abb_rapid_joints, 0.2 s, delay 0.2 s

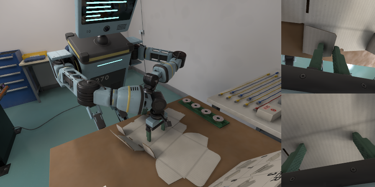R joints 111 2 -102 60 -86 79 -127, 554 8 15, -9 -1 -100, 9 -100 0, 100. L joints 106 38 -96 123 74 -61 91, 392 55 47, 3 -38 -92, 7 -92 38, 21. Torso joints 391. Base. Camera 1008 -389 575, -72 51 -46, 61 79 -9
T_ROB_R: MoveAbsJ [111.1,1.5,-101.9,60.0,-85.6,79.3,-126.8], vmax, fine, tool0;
T_ROB_R: g_MoveTo 99.8;
T_ROB_L: MoveAbsJ [106.0,38.4,-96.4,123.1,74.4,-61.3,90.6], vmax, fine, tool0;
T_ROB_L: g_MoveTo 20.5;
Set_torso [391.1];
Set_base [0.0,0.0,0.0];

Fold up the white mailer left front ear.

T_ROB_R: MoveAbsJ [109.6,0.9,-102.3,58.2,-85.7,78.6,-127.6], vmax, fine, tool0;
T_ROB_R: g_MoveTo 100.2;
T_ROB_L: MoveAbsJ [109.5,36.1,-96.3,124.6,76.1,-64.9,94.4], vmax, fine, tool0;
T_ROB_L: g_MoveTo 19.7;
Set_base [-0.1,0.1,0.0];
